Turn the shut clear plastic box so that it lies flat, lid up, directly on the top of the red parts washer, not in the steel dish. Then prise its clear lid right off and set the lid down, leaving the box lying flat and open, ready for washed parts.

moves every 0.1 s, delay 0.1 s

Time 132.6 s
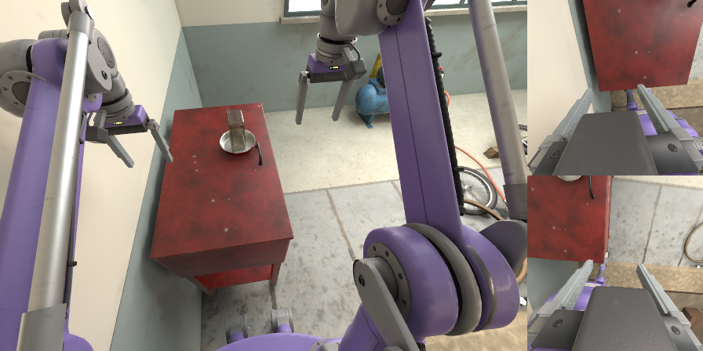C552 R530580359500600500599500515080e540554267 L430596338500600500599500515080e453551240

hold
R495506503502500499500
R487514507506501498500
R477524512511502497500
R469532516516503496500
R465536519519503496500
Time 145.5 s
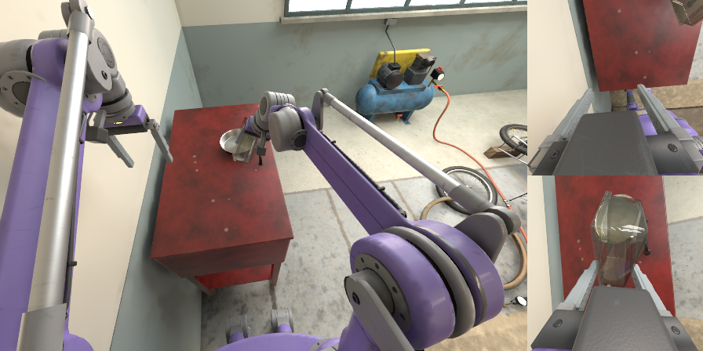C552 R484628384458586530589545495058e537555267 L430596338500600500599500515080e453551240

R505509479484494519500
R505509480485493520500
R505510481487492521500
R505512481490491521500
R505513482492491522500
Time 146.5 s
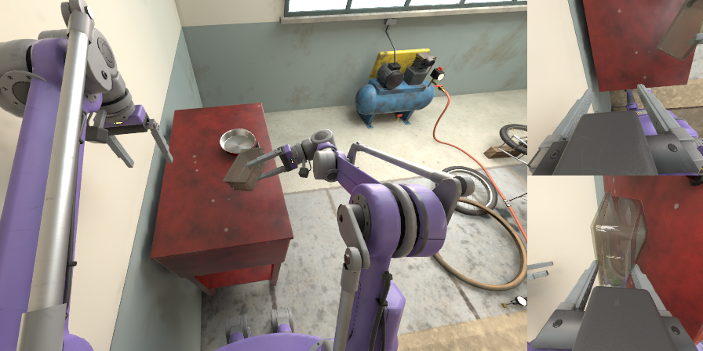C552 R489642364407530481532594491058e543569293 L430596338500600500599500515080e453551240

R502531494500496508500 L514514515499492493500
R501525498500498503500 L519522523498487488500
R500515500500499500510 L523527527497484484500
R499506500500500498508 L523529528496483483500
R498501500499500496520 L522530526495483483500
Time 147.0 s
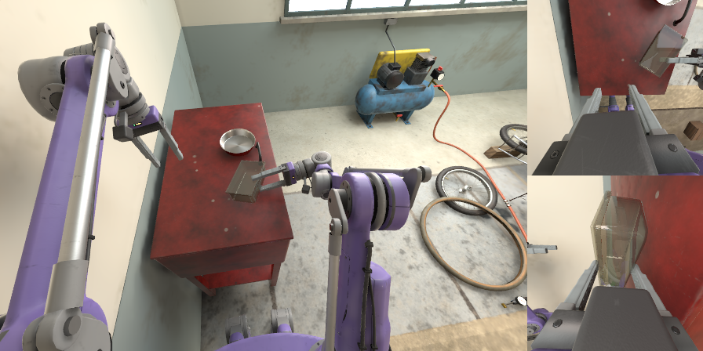C552 R490653362405519477521598493058e544577301 L438605348517598499593484533050e451553249

R497498501497500492500 L521531526494484483500
R497498501496500488522 L521531526493484482500
R499501501495500485500 L521531526492485482500
R502502500495500484500 L520532525491486482500
R508502497496500487500 L521533524490486482500
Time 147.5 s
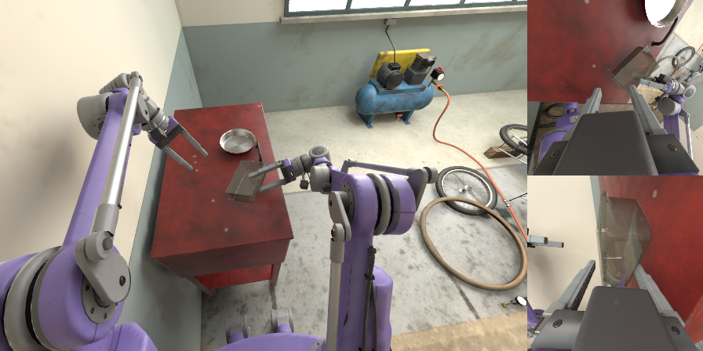C552 R489653362408532476535593489078e543573297 L450622362549587497569463562050e447559264

R514502495497500492500 L522535523490487482500
R519501494498500495500 L523536521489489482500
R522500494500501496500 L523537520488490483500
R518499496502506493500 L524539516489491484500
R512497499505512490500 L524538512491493486500
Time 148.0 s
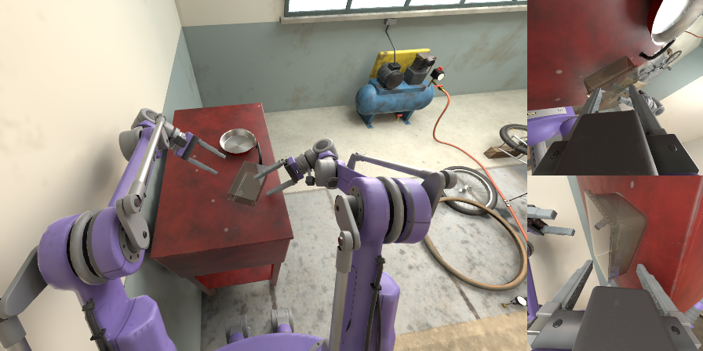C552 R498654360415546476550585485080e544567290 L463644375578563496536461585050e441575284

R505495501507514488500 L520532505494496492500
R501494503508515488500 L515524501497499497500
R498494505509515488500 L509513500
R495494505509514488500 L503504500
R494492505509513490500
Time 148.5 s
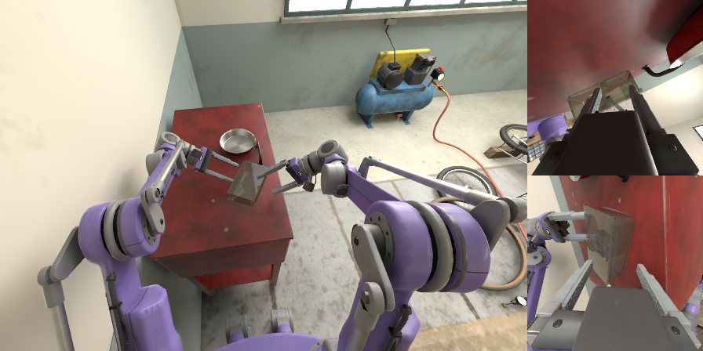C552 R500651361425565506563575481080e542555270 L472657378584553495528465589050e441581290

R494492505508510493500
R497495503505506496500 L500500500
hold
hold
hold
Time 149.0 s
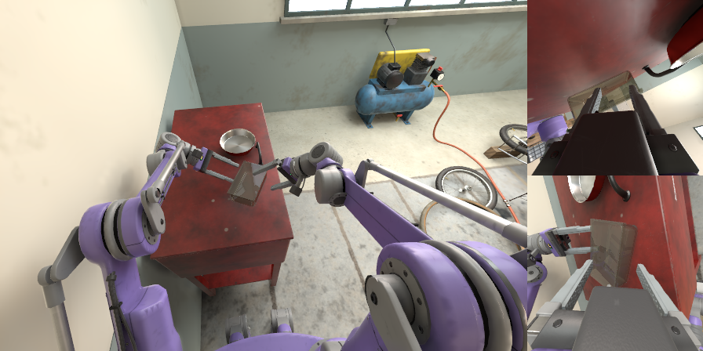C552 R498648363433571521568571479080e541553262 L472657378584554495528464589050e441581290

hold
R493499501 L500503499
R487498502 L501507499
R484498504500501500500 L504507498500501500500
R484499504500502500500 L508504497500502500500
R487499503 L508502497
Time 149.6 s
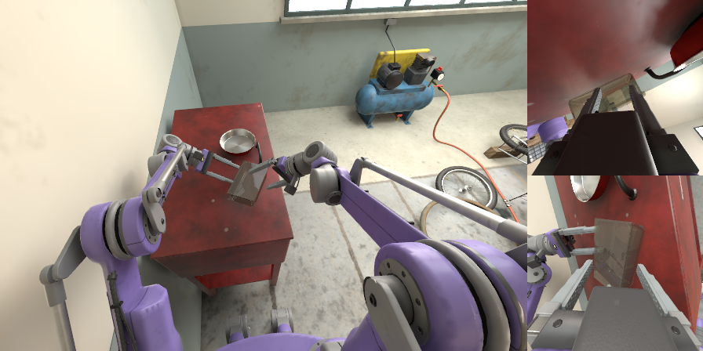C552 R492648364433571522567571479080e540553262 L473659377584554494529464589050e442581290

R491499502500500501500 L507500497
R493500503500500502500 L507500498
R492501503501500503500 L509500497501501500500
R490502503 L511499496503502498500
R488502504501500504500 L513498496505501497500
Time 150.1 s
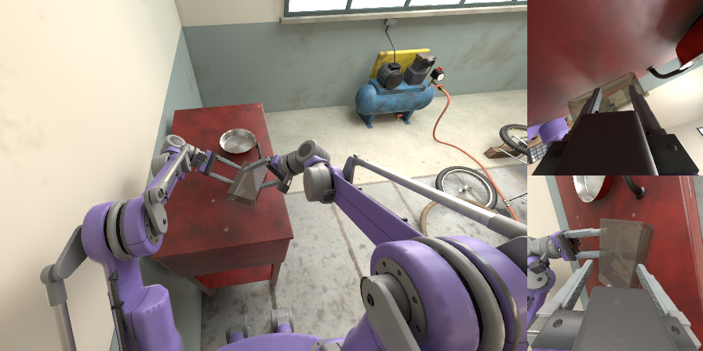C552 R489647365433571522567571478080e540553263 L475659376584555494530463588050e442580290

L513497496510501495500
L513496496514501493500
L513496495516501492500
L512495495516501492500
R494501501501499504500 L507497498510500494500
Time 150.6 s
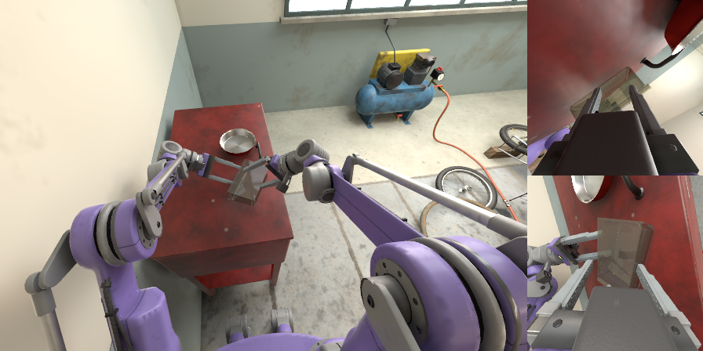C552 R489648365434572522568569477080e540553263 L475658376587549505527444578050e442577287

R500502499501499504496 L501499501
R506503498503499509500 L495500503
R511503497505500515485 L489496505500499499500
R511502496506500517500 L484481508
R509502496506500517488 L483464509500500500530
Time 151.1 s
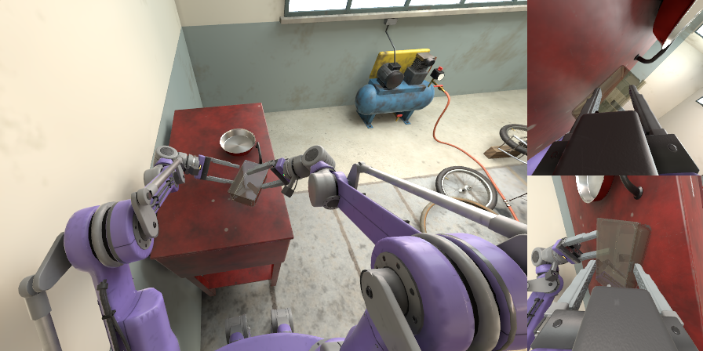C552 R493649364425561525558579481064e541554266 L471655377589544509524436573050e440577286

R507503498505500517500 L487455509
R506505499505499516488 L493453509
R505506498505499516500 L496452509
R505505498505500516492 L498452508
R503503499505500516500 L499459506
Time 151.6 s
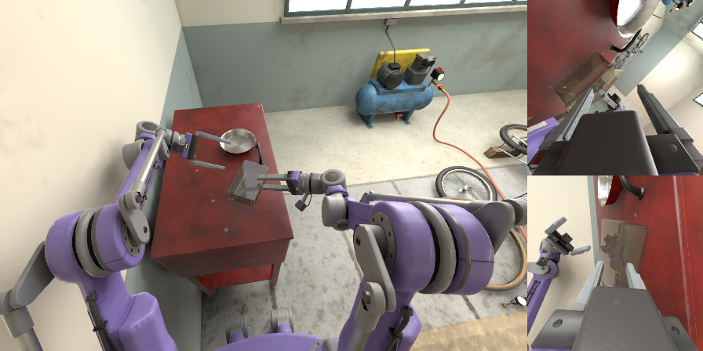C552 R496651363410531530530595490034e544561281 L466630382589545509525436573080e440572281

R501501500505500515500 L500469505
R498500501503500509500 L500484503
R497499501 L500495501
R497499500
hold
